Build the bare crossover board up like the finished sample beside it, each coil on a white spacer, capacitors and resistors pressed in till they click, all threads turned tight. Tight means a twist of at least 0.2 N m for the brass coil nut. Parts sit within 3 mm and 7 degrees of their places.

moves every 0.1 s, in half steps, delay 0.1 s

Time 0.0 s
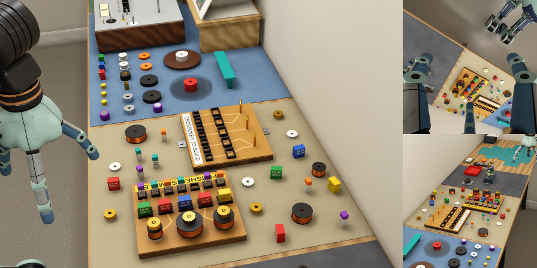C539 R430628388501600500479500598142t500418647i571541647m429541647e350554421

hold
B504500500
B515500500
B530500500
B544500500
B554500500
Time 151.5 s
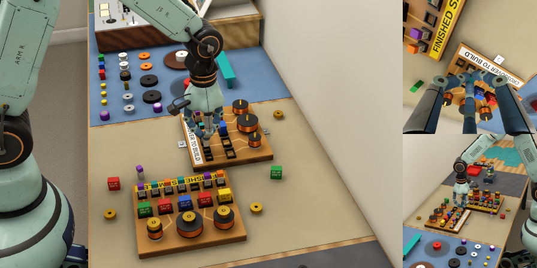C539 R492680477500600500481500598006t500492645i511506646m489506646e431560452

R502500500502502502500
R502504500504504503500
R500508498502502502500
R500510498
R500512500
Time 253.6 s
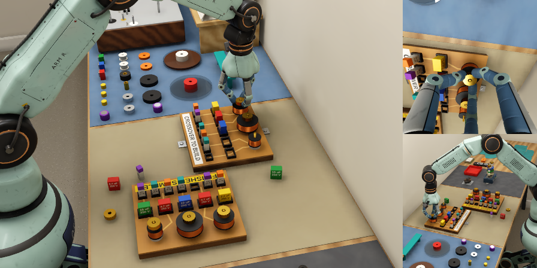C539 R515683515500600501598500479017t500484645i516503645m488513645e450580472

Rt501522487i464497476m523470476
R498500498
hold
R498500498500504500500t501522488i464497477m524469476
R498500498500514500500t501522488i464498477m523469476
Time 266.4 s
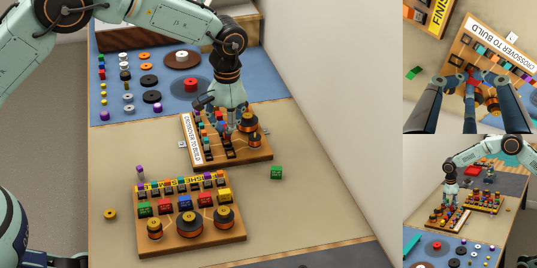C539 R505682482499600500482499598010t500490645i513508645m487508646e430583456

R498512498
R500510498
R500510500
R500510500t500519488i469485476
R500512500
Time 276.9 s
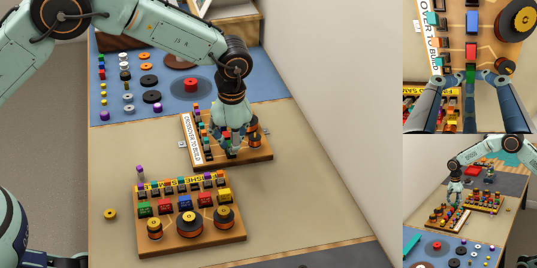C539 R506685471499600507595504468011t500487646i513509646m490506645e432583450

R500518502t501524485i472480477m526485480
R500522502t501525485i471479476m527485479
R500526502t501524485
R499528504i470482477m527484478
R499530504
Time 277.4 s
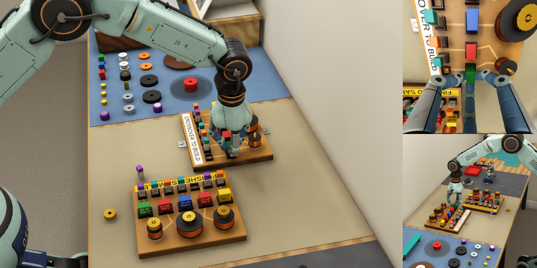C539 R506687471499600508595503468010t500487646i513509645m490506645e433583450

R499534504
R499536504
R502502500500500500500m524485481
R502502502
hold
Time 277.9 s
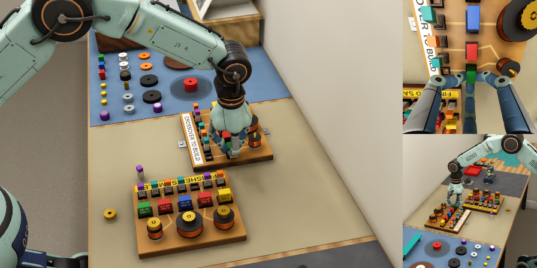C539 R506688470499600508595503468008t500488645i511511645m492505643e433583450

R501504504
hold
hold
R500500500
hold
hold
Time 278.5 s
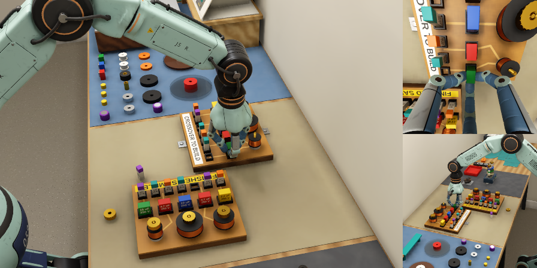C539 R506688470499600508595503468009t500488645i511510645m492505643e433583450

hold
hold
Rt500514493i483488490m515492491
Rt500501499i498499499m502499499
Rt500498500i501501500m499501500
Rt500496500i503502500m497502500
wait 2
Rt500499500i500499500m499501500
Rt500498500i502498500m497502501
R502496502m495502502
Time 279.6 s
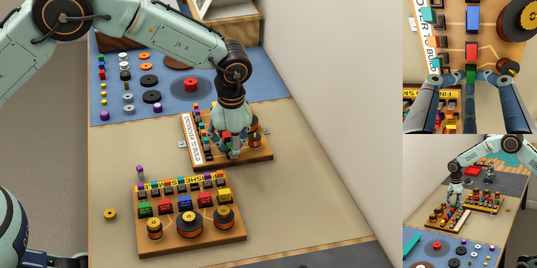C539 R506688471499600508595503468017t500482646i514512646m488507644e433583450

R501490504t500498500i502499500
R499478504t500499501m497501502
R496462499i501500500m498501501
R480460496500498500500
R453474491498494500500t500499500
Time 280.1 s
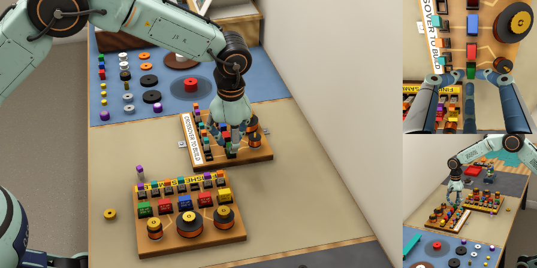C539 R506682471499600508595503468023t500480647i517511646m483510646e431581450

R425488486498486500500i501499501
R408494481496480499500
R402498480494476499500
R398500481494474499500
R400500481496474499500
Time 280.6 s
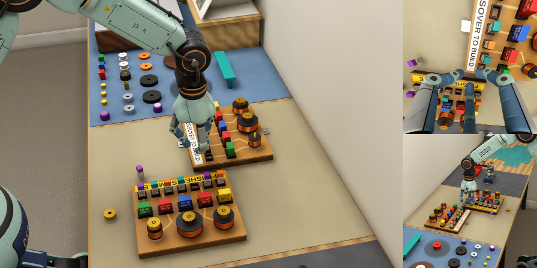C539 R483679467500600504599501484025t500479647i518510647m483510646e416568447

R404498482496474501500
R412498484496476501500
R422500483496482501500
R433502486498488502500
R447504490498492502500
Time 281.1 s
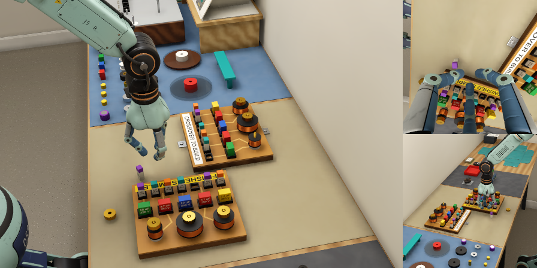C539 R459679462500600500600500505024t500479647i518510647m483510646e399558444

R463506493
R482510497
R494510499
R498506500
hold
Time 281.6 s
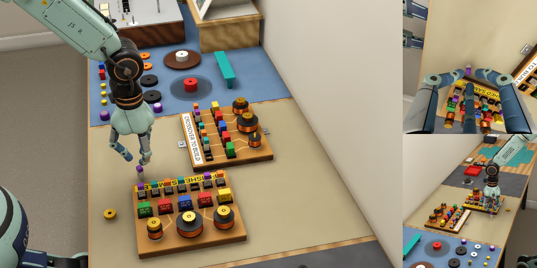C539 R452681461500600500600500507024t500479647i518510647m483510646e395556443

hold
hold
hold
R501508496t500501500i499500500
R501518492
R501528492502498500500
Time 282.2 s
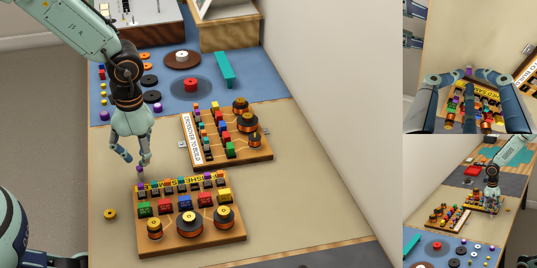C539 R452683460500600500600500507024t500480647i517510647m483510646e396556443

R501532496
R500526498
R500518500
hold
hold
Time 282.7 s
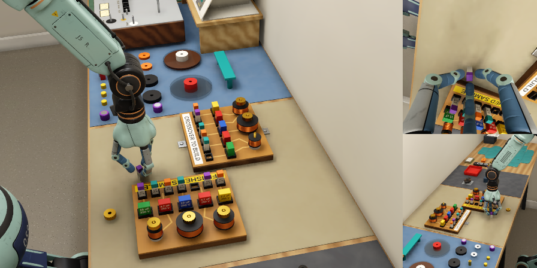C539 R452689459500600501600500508023t500480647i517510647m483510646e401558444

R500500500
hold
Rt500505500i495497500m504498500
hold
Rt500505500i495497499m504498500
Rt500505500i495497499m504498500
Rt500500499i499499500m504498500
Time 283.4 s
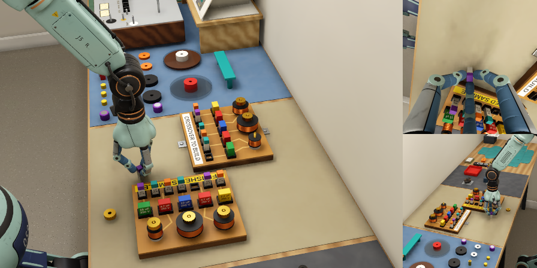C539 R452689459500600501600500508015t500485647i513508647m486508646e401558444

Rt500499499m504498500
Rm504497500
Rt500501500i497498499m501499500
Rt500507497i490495495m506496496
Rt500512495i485492491m512494492
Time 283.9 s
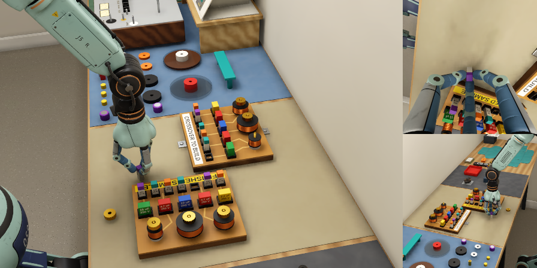C539 R452689459500600501600500508011t500484647i512507647m490505647e401558444

R500498500t500513494i484490490m514492491
R500490500
R504480501m513493492
R515470505500504500500
R529462507500508500500
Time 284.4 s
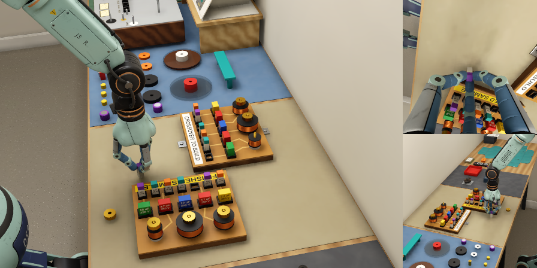C539 R453687459500600501600500508008t500486646i510507646m491505646e399558444

R556464514500518500500
R580472519500526500500
R595484524500532500500
R601494525500534498500t500512494i485488490m514493491
R595500524500532498500
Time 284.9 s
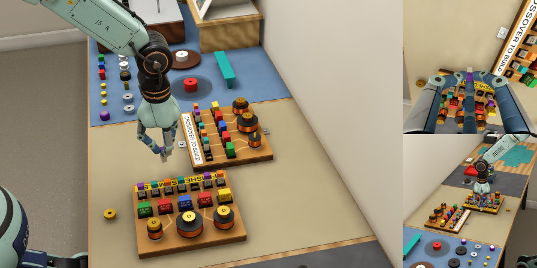C539 R469679463499600501599501489008t500486646i510507646m491505646e405561445

R582502521500526498500t500514492i483487488m516491489
R568500517500518498500t500516491i481486486m517490488
R553500512500510498500i480486486m518490488
R537500509500506500500t500514493i483487488m515492490
R523500506t500511495i486489491m511494493
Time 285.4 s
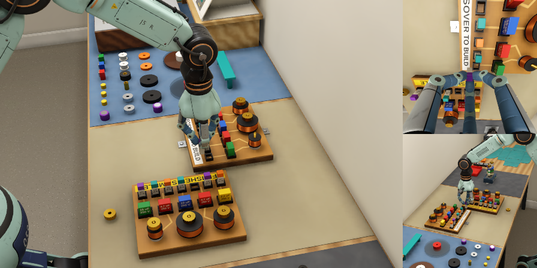C539 R490679469500600501595500468007t500487646i510507646m492505645e419570449

R511500504500500498500
Rt500512494
hold
hold
hold
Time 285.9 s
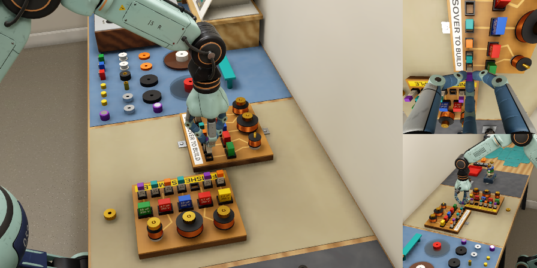C539 R494679469500600501595500467007t500486646i511506646m492505645e421572450

R500502498506500501500
R499506496516502503500
R499510494516504503500
R500512498
R500512500502500502500i486488491m511494494
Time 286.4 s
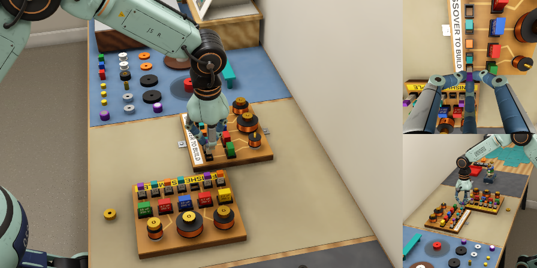C539 R493680469499600509594504466007t500486646i511506646m492505645e422572448

R500512502
R500510500
R500510500
R500510500
R500512500t500513493i485487489m512493492
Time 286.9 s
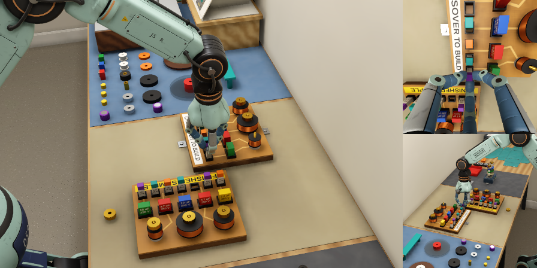C539 R493683469498600510594505466007t500486646i511506647m492505645e423573448

R500514500t500515492i483486488m513492491
R500518502t500516491i481485486m515491490
R498518502t500517491i480485485m515490490
R498520500500500500500
R498520500m515491490
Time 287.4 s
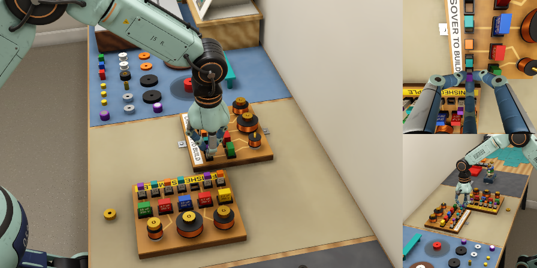C539 R493685469499600510594505466006t500486646i511506646m493504644e424574448

R500524502t500516491i479488485m518490487
R502500502
hold
hold
hold
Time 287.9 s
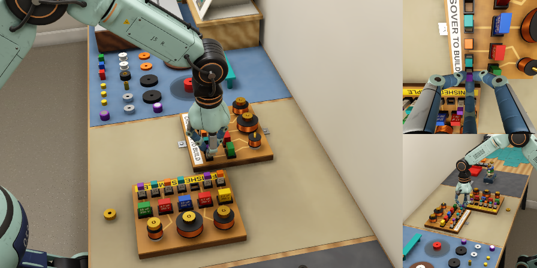C539 R494685469498600510594505466006t500486646i510506646m493504644e424574448

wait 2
R498502502t500510495i487492492m511494493
Rt500502499i498499499m502499499
Rt500498500i501501500m499501500
Rt500496500i503501500m497501500
Rt500492500i507504500m491505501
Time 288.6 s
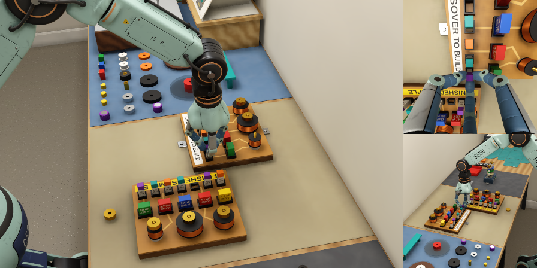C539 R493685469498600510594505466009t500485646i512507646m492505644e424574448

R500502500t500490500i510505500m487507501
Rt500494501m489506502
Ri504502500m494503501
R500496500m498501501
R500486500
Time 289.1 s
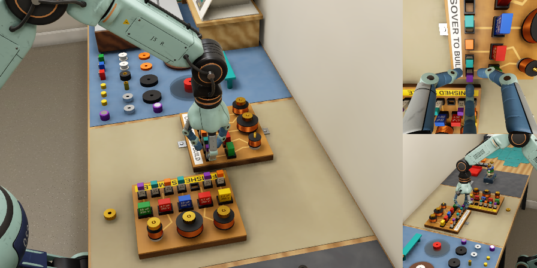C539 R493685469498600510594505466032t500475647i521512646m479512646e424574448

R496474497
R489462492500496500500
R473460481500490498500
R448472464498478498500
R428486450496466497500
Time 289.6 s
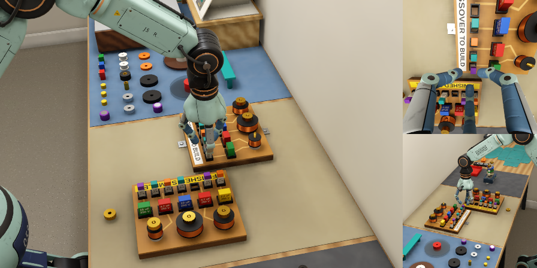C539 R490678467499600510595504470033t500475647i521512646m479512646e419569446

R419494442496456497500
R415498442496450497500
R415500442496448497500
R415500442494448497500
R415500442494448497500
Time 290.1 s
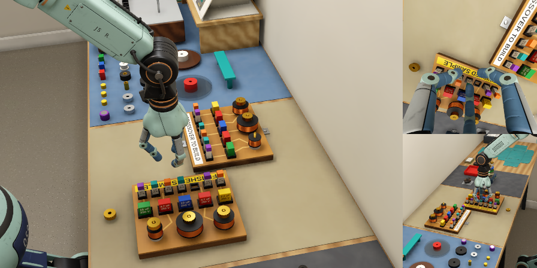C539 R469676452499600506600500510033t500475647i521512646m479512646e402559441

R415500442494448499500
R419500442494450499500
R424502447496454499500
R433508455496466501500
R446514464498478502500
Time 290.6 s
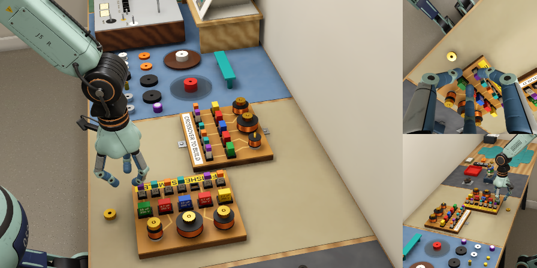C539 R446676436501600502584498554033t500475647i521512646m479512646e385552438

R464522475498486502500
R479528484
R491524494
R498516498
R502508500500498500500
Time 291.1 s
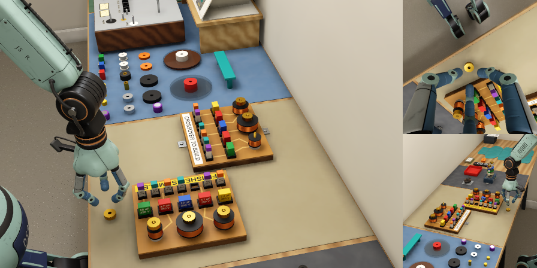C539 R437682430500600500577500564033t500475647i521512646m479512646e383552438

hold
R500500500500500500500
hold
hold
R500508500
R500518500
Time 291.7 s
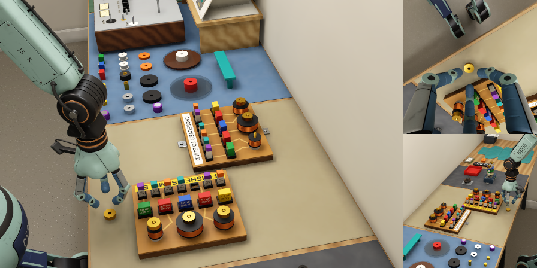C539 R437683430500600500577500564033t500475647i521512646m479512646e384552438

R498530498
R498538498
R500538498
R500532500
R500522500
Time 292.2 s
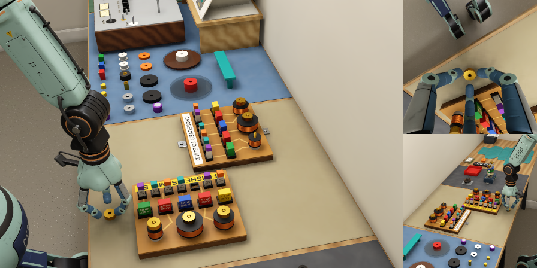C539 R437692429500600500577500564033t500475647i521512646m479512646e393554437

R500514500
hold
R500502500
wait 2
Rt500506499i497498500m504498500
Rt500506499
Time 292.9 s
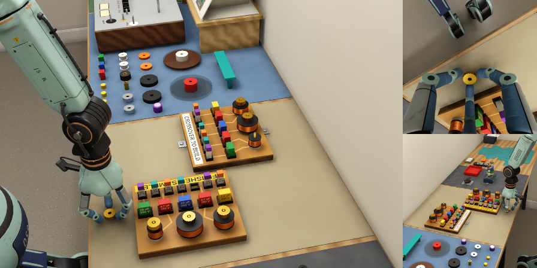C539 R437695429500600500577500564033t500475647i521512646m479512646e396556437

Rt500505500i497498500m504498500
Rt500504500i497498500m504498500
Rt500499500i497498500m500501500
Ri496498500m499500500
Rt500501500i499500500m501499499
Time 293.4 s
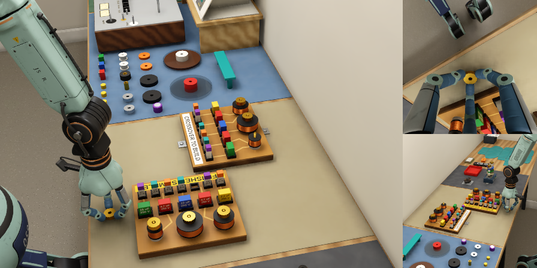C539 R437695429500600500577500564023t500481647i517510646m483511647e396556437

Rt500506498i496498497m507496497
Rt500507497i494496496m510495496
Rt500507497i492495496m510494496
R500498500m510493495
R500490500t500507497i491496496
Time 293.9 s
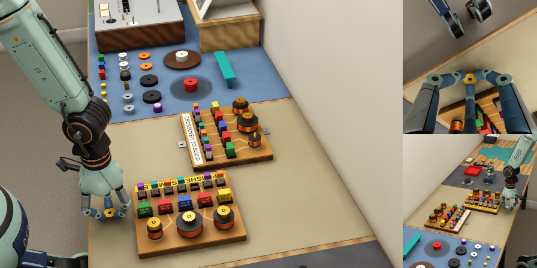C539 R437695429500600500577500564020t500483646i516508645m484510646e396556437

R500480500
R500466500m510493495
R502452500t500508497i491496496m511493495
R511438506500494500500
R526432515500486500500i490496496m511493494
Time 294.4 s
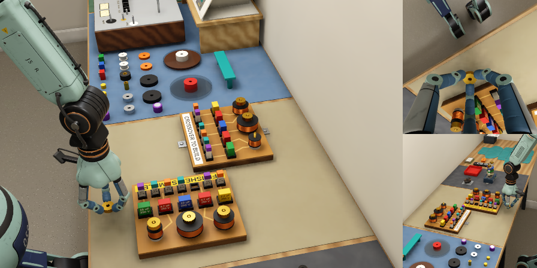C539 R437687430500600500577500564019t500483646i515508645m484510646e389553437

R549444529500468500500t500509496i490495495m512492493
R574460542500452500500t500510496i488495495m514491493
R588478551500434500500
R592492554502422500500
R592500554502416500500m514491492
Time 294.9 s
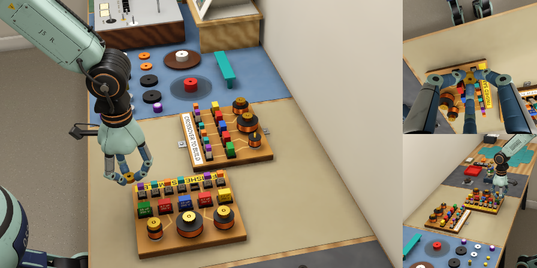C539 R452674438500600500549500587019t500483646i515509646m484510646e388553439

R588502553500416500500
R589500555502414498500
R590500553502416498500
R590502551502416498500
R592502554502414498500
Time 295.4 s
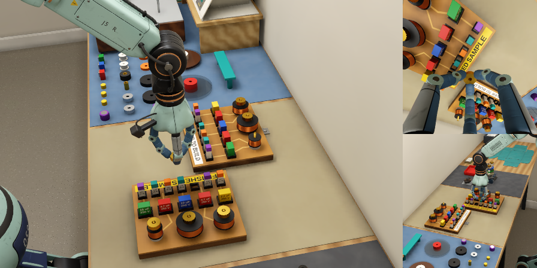C539 R477674453499600500471500596019t500483646i515509646m484510646e407561443

R590500553500416498500
R590500553500418498500
R590500553502422498500
R586502551502430498500
R575502544502448498500
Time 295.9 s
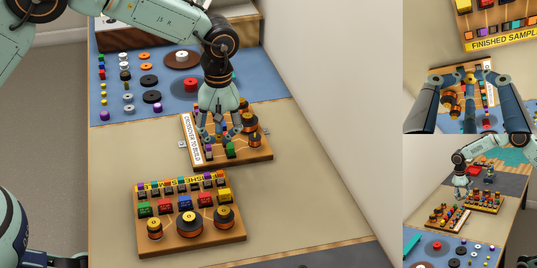C539 R502674468499600500412500547019t500483646i515509646m484510646e425576450

R566500539500464498500
R555500533500478498500
R544504526500490498500
R528508515
R515510507
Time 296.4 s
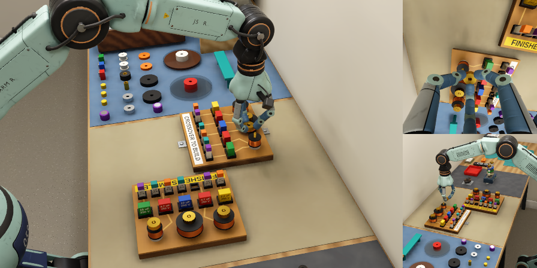C539 R519674478500600500402500518019t500483646i515509646m484510646e438592455

hold
R500502500
hold
hold
hold
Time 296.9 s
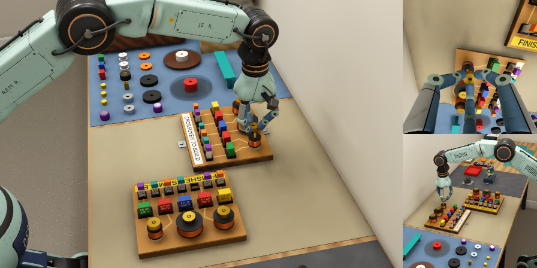C539 R521676479500600500402500518019t500483646i515509646m484510646e439594456

R506506501
R508512501
R506516501
R502518500
R500518500
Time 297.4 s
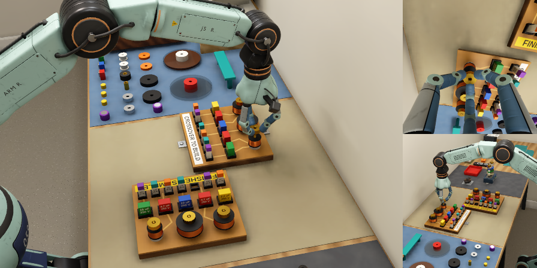C539 R522678479500600500402500518019t500483646i515509646m484510646e440596456

R500516500
R500510500
R500506500
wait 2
R498504502t500511494i486494493m517491491
R498504502500506500500t500515492i482492490m521488487
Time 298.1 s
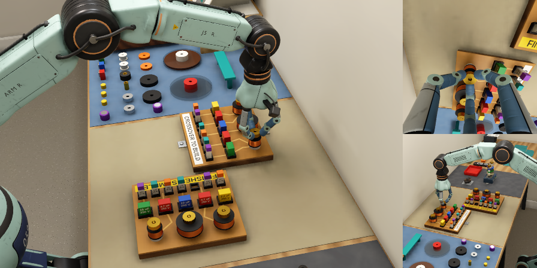C539 R522681479501600500402501518019t500483646i515509646m484510646e441597456

R498504502500544500500t500516492i481491489m522488487
R498502502500584500500
R498502502500602500500i481492489m521487487
R500502502500604500500i480493489
R500502502500608500500
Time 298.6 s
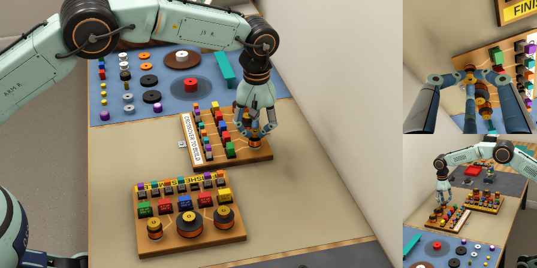C539 R522681479501600500430501571018t500484646i515508645m485510646e440596456

R500502502500606500500
R500502502500604500500
R500502502500606500500
R502502500500608500500
R502502500500606500500
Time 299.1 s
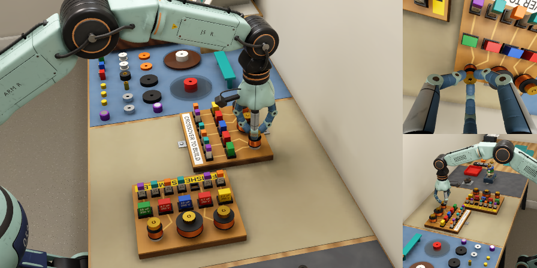C539 R521681479501600500521500598018t500484646i515508645m485510646e440596456

R502502500500606500500
R502502500500608500500
R502502500500606500500t501515492i480494489m520486487
R502502498500604500500
R502502498500606500500
